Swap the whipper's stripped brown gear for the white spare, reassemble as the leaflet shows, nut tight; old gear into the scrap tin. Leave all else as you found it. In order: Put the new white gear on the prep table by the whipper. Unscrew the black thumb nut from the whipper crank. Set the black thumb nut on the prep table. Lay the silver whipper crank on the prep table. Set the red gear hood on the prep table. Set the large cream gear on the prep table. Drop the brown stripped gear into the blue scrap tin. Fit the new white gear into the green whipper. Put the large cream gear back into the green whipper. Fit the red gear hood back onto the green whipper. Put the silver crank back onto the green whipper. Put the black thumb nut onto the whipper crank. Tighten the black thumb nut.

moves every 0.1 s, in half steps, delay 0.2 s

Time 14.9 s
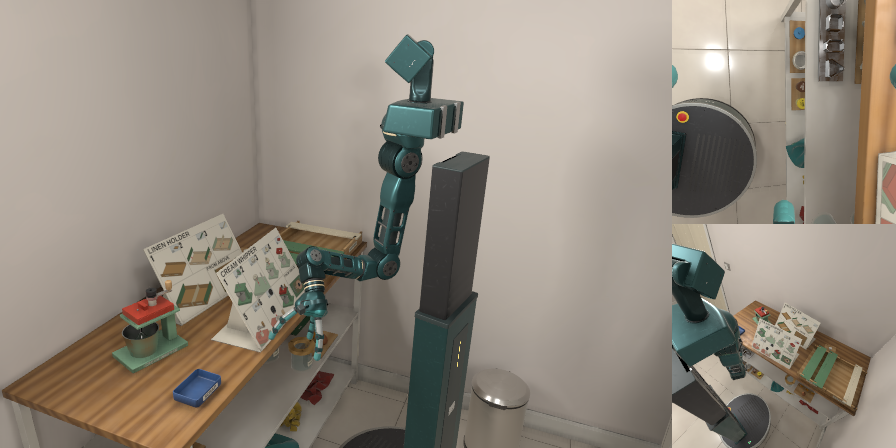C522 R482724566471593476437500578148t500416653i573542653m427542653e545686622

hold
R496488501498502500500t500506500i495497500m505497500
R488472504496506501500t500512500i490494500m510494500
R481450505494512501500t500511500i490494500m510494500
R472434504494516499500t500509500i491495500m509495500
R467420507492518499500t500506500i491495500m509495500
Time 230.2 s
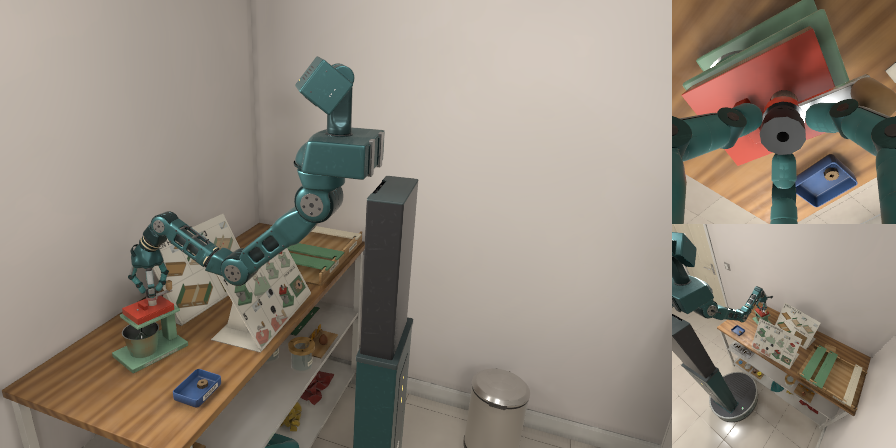C522 R362706606499600500599501488036t500474651i523513651m478513651e437673585

R500500500500402498500
R498500502500390500500
R500500502500388502500
R500498500498388502500
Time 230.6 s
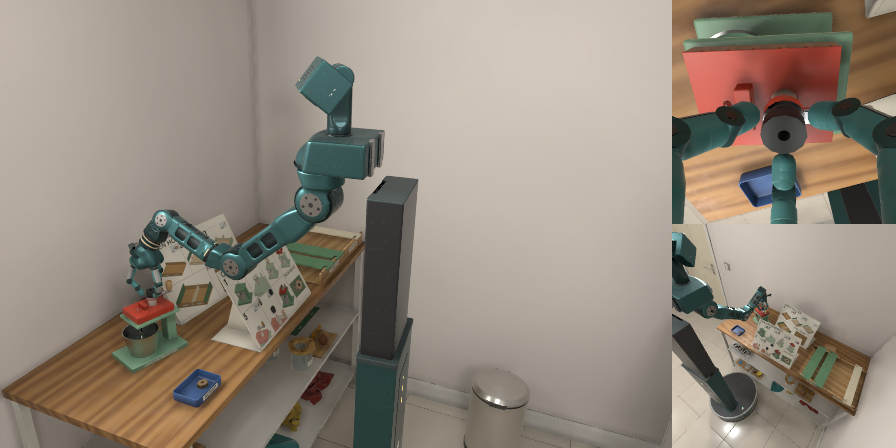C522 R362706606501600501592499539039t500472652i524514652m476514652e436670588

R498498500498394500500
R498498500500404500500
R500500500500414500500t500501500i499499500
R500500500500440500500t500505500i496497500m505497501
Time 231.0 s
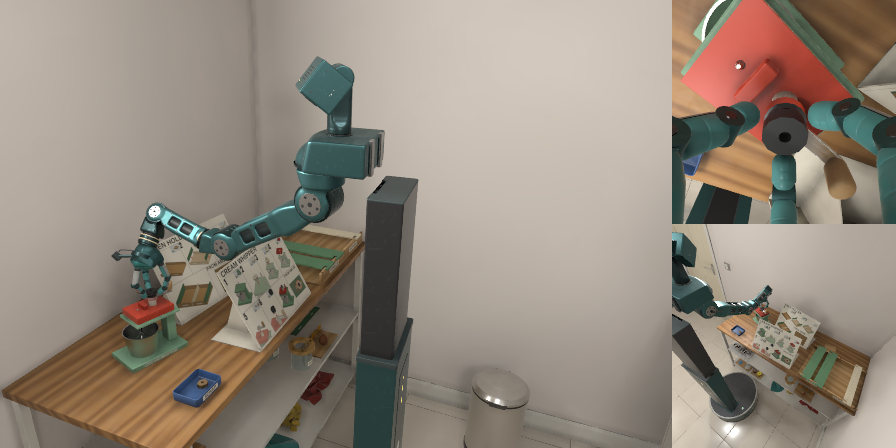C522 R362706606500600500536500593039t500472652i524514652m476514652e429658595

R500498500500472500500m508496501
R502500498500492500500t500505500i496497500m504498500
Rt500505500i495497500m504498500
R500500500t500502499i496498498m505497498
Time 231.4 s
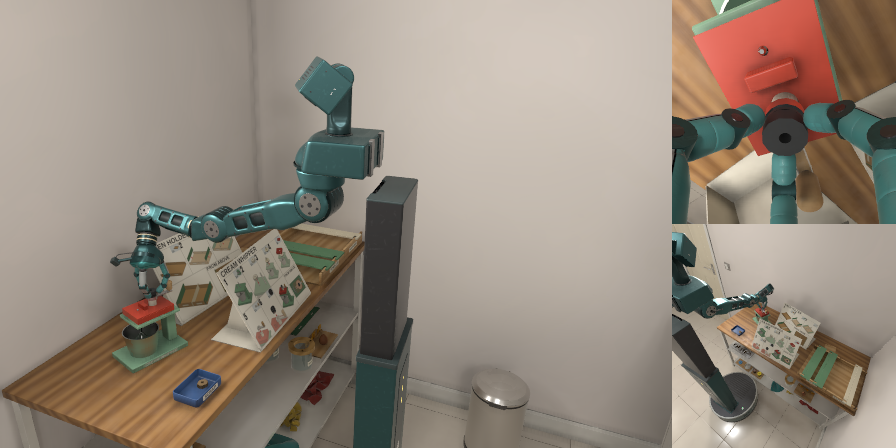C522 R362706606500600500501500600030t500476652i521512653m480511653e422645597

Rt500513493i481489489m520489489
Rt500524487i469482479m531482478
Rt500523488i471483481
Rt500519490i474485484m526485483
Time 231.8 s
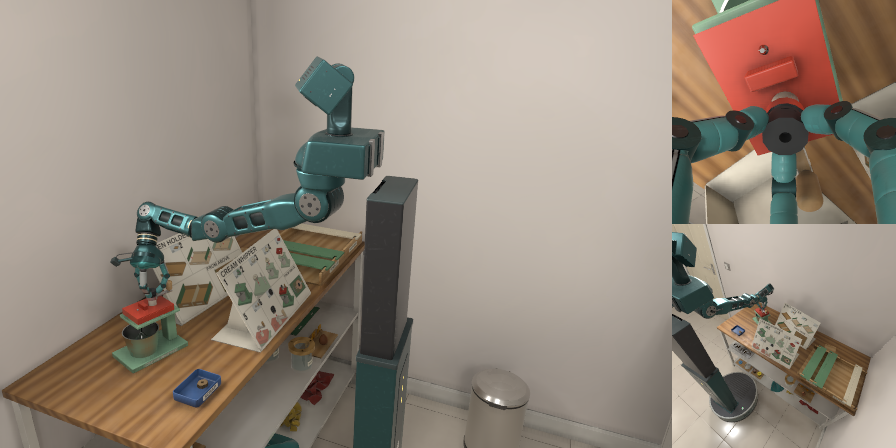C522 R362706606500600500501500600026t500479652i519511652m482510652e422645597

Rt500519490m527485483
Ri474485483m527484482
R498496500
R498494500t500520490
Rt500520489i473484482m528484481
Rt500523487i470482479m531482477
Rt500526484i467481475m534480473
R500496500500504500500t500528483i465480473m536479471
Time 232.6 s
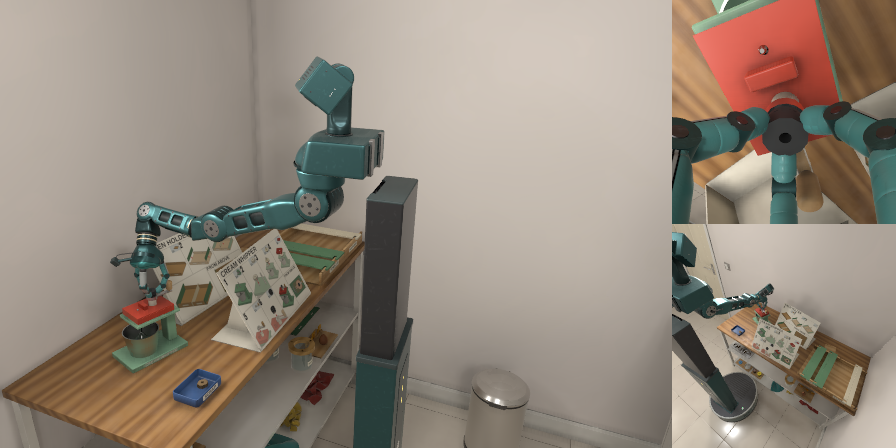C522 R362706606500600500501500600025t500480651i519511652m483510652e422644597

R500494500500518500500
R500494500500532500500
R500494500500538502500
R500494500500536502500
R500496500500522500500
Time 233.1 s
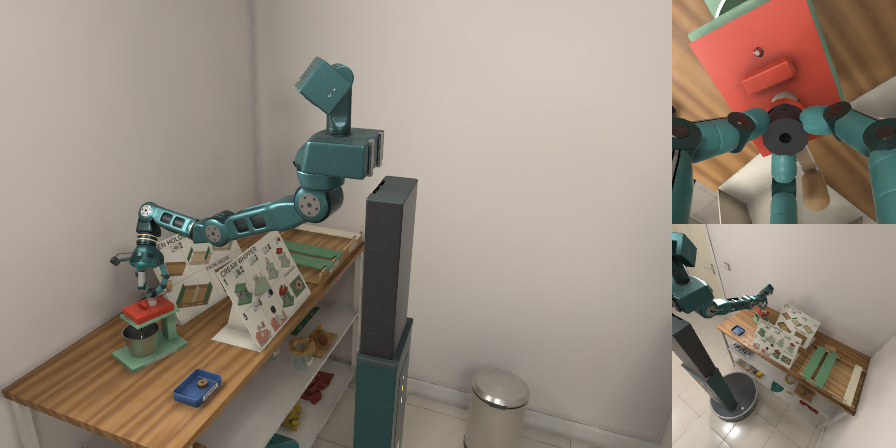C522 R362706606500600500513500599024t500480651i519511652m483510652e424649597

R500496500500510500500
hold
hold
R500494502t500518491i475486485m526485484
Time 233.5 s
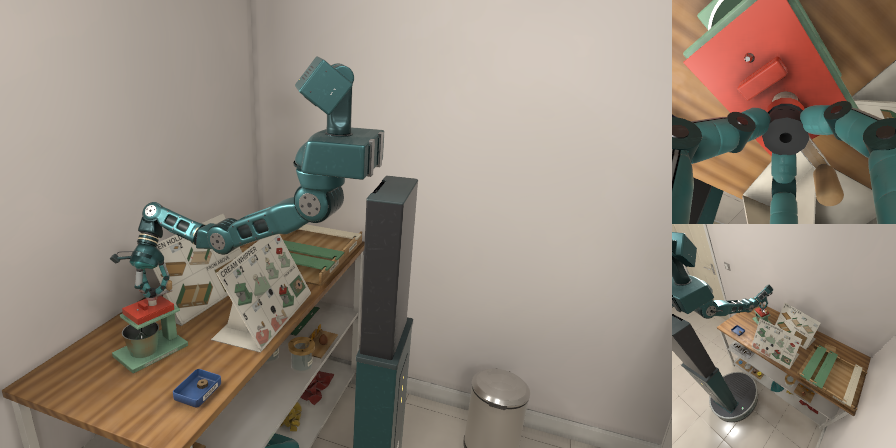C522 R362706606500600500527500596025t500480651i519511652m482510652e427654596

Rt500505498i493496497m507496497
Rt500499500i501500500m499500500
R500494500t500499500i501501500
Rt500499499i501501499m499500499
R500496500t500499499i502501499m499500499
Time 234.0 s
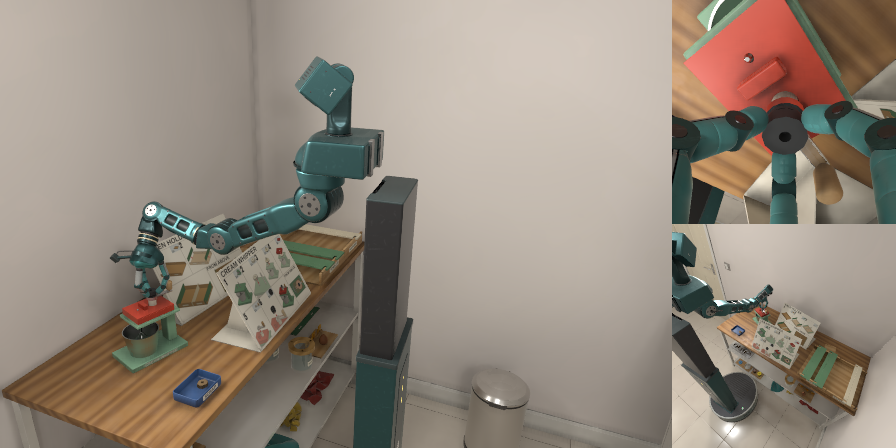C522 R361705606500600500528500596029t500478652i520512652m480511653e427654596

R500484500t500495500i505503500m495503499
R502468498i503502501
R507464493499504504500t500491501i507504501m492505500
R512468488499510508500t500487501i510506501m490506501
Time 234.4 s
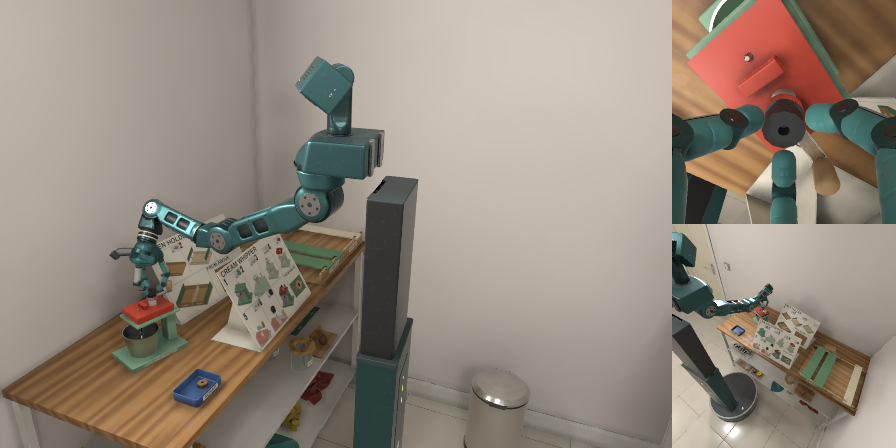C522 R361703606499600500529500596036t500474651i523514652m477513652e427654596

R520474479498518514500t500484501i514508500m487508501
R527476470497524520500t500485500i513508500m487508500
R532476465496526524500
R532476465496528524500
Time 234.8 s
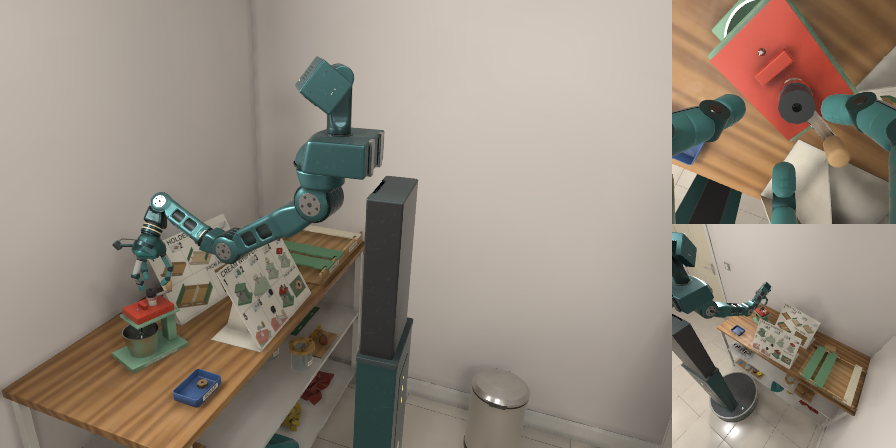C522 R364696603491600500538504592064t500459653i535520653m465520653e431661594

R532476467496528524500
R533476473496526524500
R536476480496526524500
R537478486496528526500
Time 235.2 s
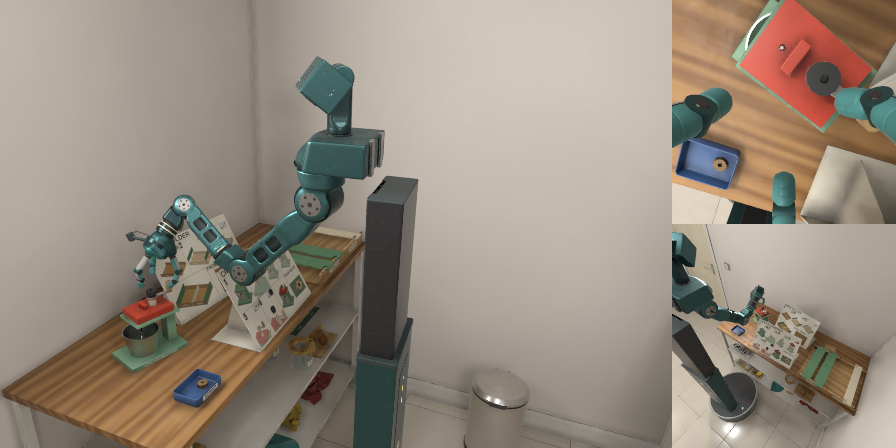C522 R371690596473596501554514583079t500452652i541524653m459524652e442676589

R538478490496528526500
R541476497496526524500
R542476503496526524500
R541476507496526524500
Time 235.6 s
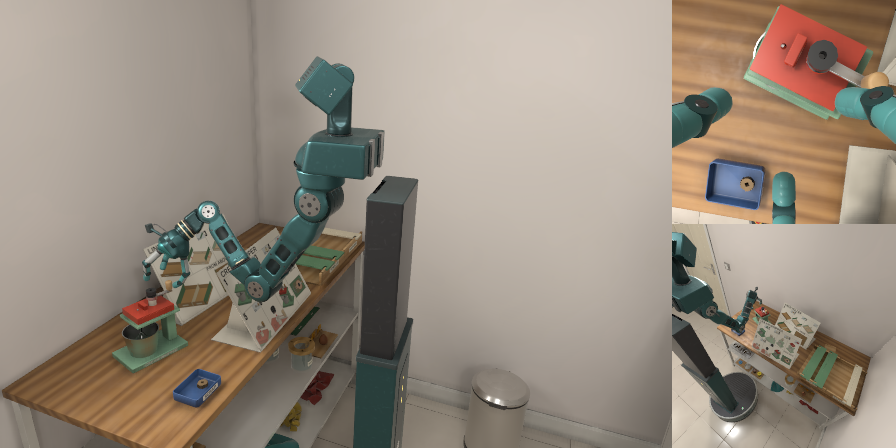C522 R378685593456590506566528570079t500452652i541524653m458524652e454686584

R543478509496528524500
R545478511496528524500
R540478513496524522500
R535480510497520518500
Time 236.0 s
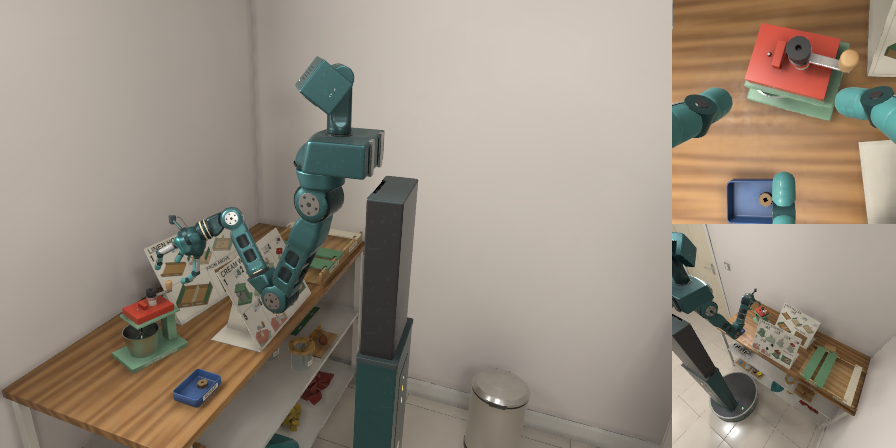C522 R387679595442581513572543554079t500452652i541524653m458524652e467692579

R519490505498512510500
R506498503501506504500
hold
hold
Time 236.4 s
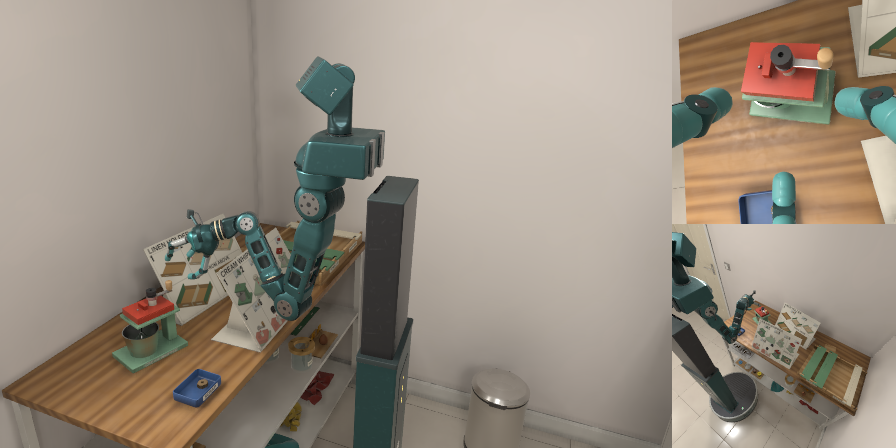C522 R393676597436574519573552545079t500452652i541524653m458524652e476696575

hold
hold
R500502500
hold
hold
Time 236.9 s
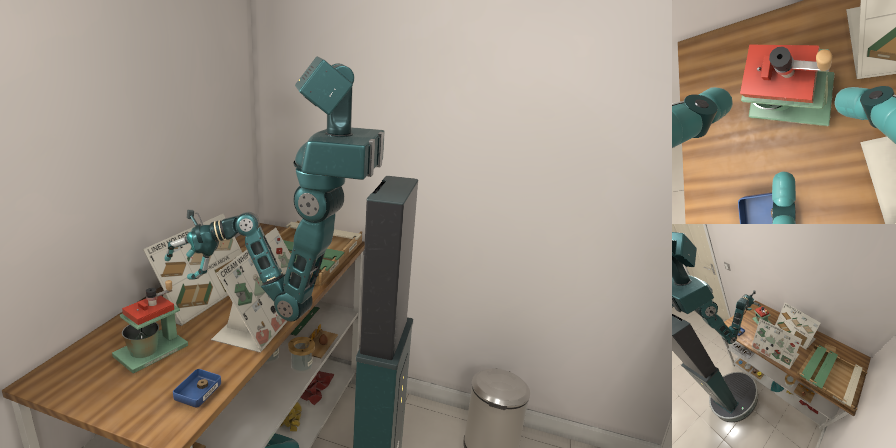C522 R393676597436574520573552545079t500452652i541524653m458524652e477696575

hold
hold
hold
hold
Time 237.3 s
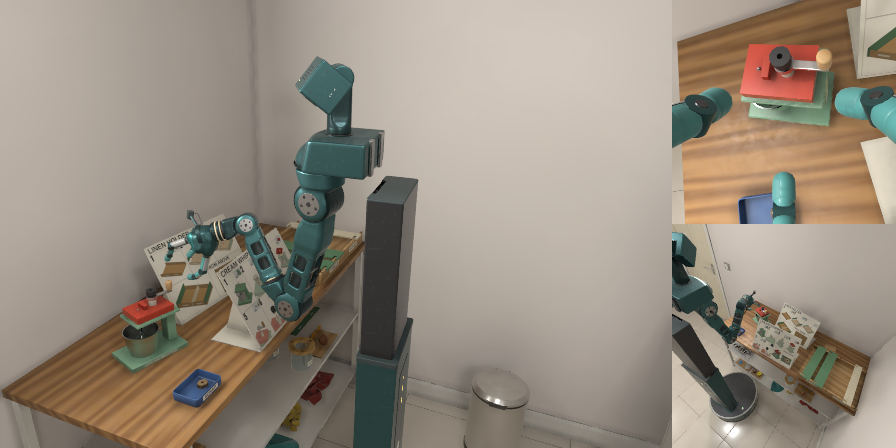C522 R393676597436574520573551545079t500452652i541524653m458524652e477696575

hold
hold
hold
hold
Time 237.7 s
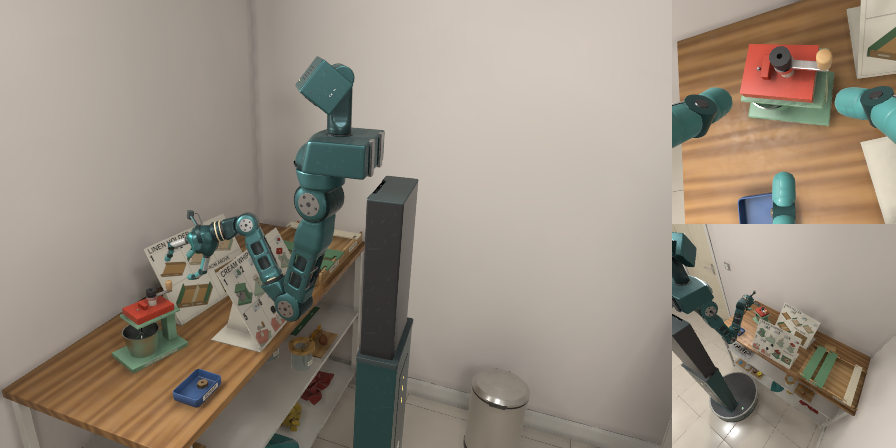C522 R393676597436574520573551545079t500452652i541524653m458524652e477696575

done
